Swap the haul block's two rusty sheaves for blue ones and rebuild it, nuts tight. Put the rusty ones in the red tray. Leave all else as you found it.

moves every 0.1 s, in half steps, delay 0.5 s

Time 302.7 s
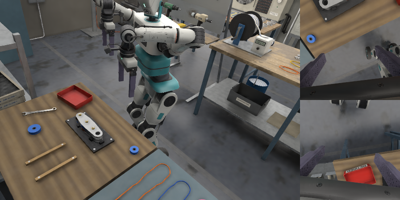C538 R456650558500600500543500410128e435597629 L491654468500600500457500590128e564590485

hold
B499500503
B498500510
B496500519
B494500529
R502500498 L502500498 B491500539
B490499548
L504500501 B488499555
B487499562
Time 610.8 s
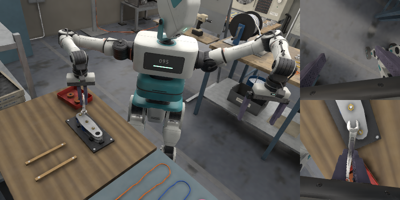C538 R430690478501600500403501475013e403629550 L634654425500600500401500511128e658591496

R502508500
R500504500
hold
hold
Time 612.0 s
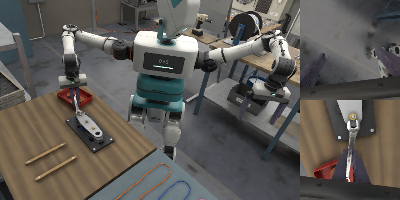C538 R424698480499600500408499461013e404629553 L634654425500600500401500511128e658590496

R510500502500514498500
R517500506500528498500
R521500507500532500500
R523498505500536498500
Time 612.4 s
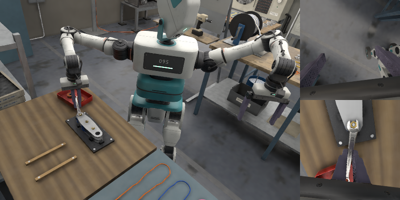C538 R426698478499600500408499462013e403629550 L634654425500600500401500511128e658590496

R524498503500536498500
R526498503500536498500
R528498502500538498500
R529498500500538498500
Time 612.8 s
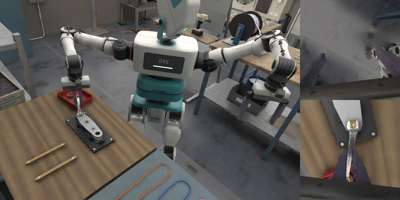C538 R429698479499600500402499479013e403629550 L634654425500600500401500511128e658590496

R523498499498530498500
R517498497499522496500
R516498499
hold
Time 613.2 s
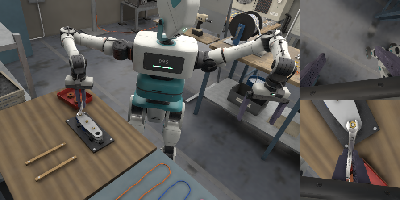C538 R433698480499600500400499504013e402629548 L634654425500600500401500511128e658590496

hold
R511498498501500496500
R506498499501492496500
R500498500499486496500
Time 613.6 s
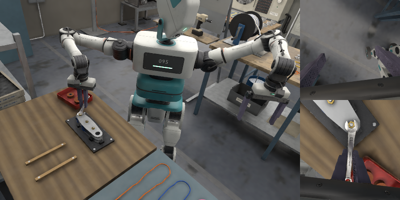C538 R434698480498600500401498513014e402630547 L634654425500600500401500511128e658590496

R496498499499486496500
R495498505500490498500
R496500509
R496500518
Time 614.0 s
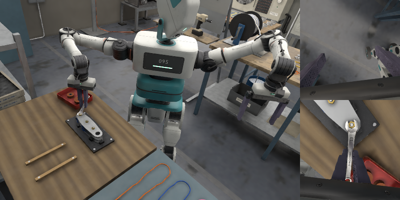C538 R434698480499600500400499507013e402630547 L634654425500600500401500511128e658590496

R495496522500498500500
R497480516
R495464505500502500500e502504511
R482466498500516500500e501506504
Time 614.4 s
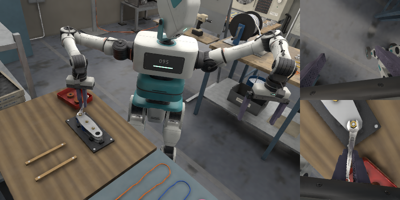C538 R433698481500600500400500502013e403629549 L634654425500600500401500511128e658590496

R466478495500528500500e501506504
R446494493500534500500e504498511
R432504492500534500500
R428506491500534500500
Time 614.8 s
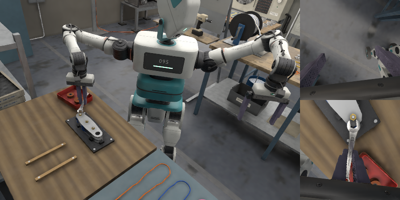C538 R432694484500600500400500502013e404628554 L634654425500600500401500511128e658591496

R428506491500534502500
R430510491500534502500
R433514490500534502500
R433518490500534502500
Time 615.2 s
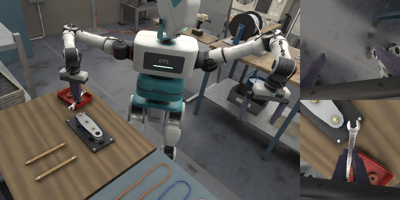C538 R421691483501600500403501525013e405628556 L634655425500600500401500511128e658590496

R432522492500534502500
R432524492500534500500
R433522490500536500500
R435524490500536502500
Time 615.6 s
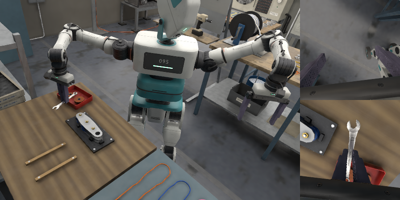C538 R406694481501600500413500550013e405627556 L634654425500600500401500511128e658590496

R434526492500534502500
R434528492500532502500
R439530491500534502500
R455532492500534502500
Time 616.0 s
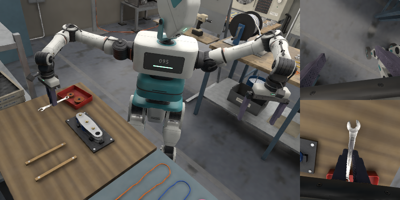C538 R391699479501600500430501571013e404627552 L634654425500600500401500511128e658590496

R472532496500532502500
R488526499500520502500
R496518499
R500510500500500500500
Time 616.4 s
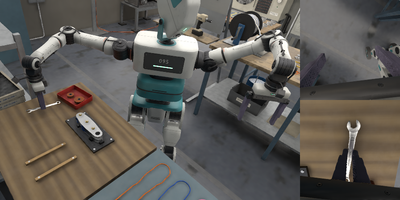C538 R375706477501600500454500589013e402629547 L634654425500600500401500511128e658590496

R502506500500500500513
hold
hold
hold
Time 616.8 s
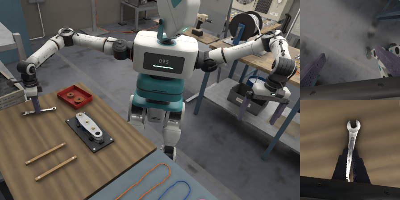C538 R373711476500600500465500594013e402630545 L634654425500600500401500511128e658590496

hold
hold
R500488500
R500476500
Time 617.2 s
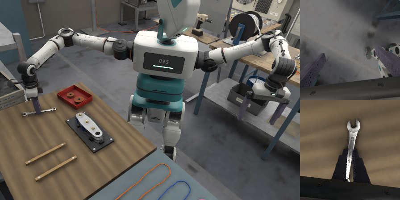C538 R373712477500600500465500594026e402630545 L634654425500600500401500511128e658590496

R500466500
R500460500e499504504
R507450504e502504511
R519440506500500500540
R530430513500500500540
